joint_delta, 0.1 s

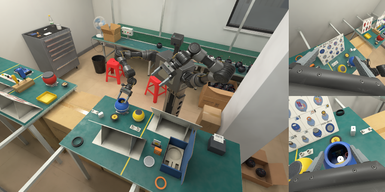R joints 99 24 -113 119 -47 -50 -28, 587 -87 154, 73 27 -62, 35 -94 0, 81. L joints 158 45 -104 113 -73 15 -30, 498 257 583, 76 -21 -61, -26 -97 0, 110. Torso joints 828. Base. Camera 1039 797 1140, -46 -56 -68, -80 59 5

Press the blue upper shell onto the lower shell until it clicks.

R502499502496493518505490 L498498499494501500496500 T499 B500500500
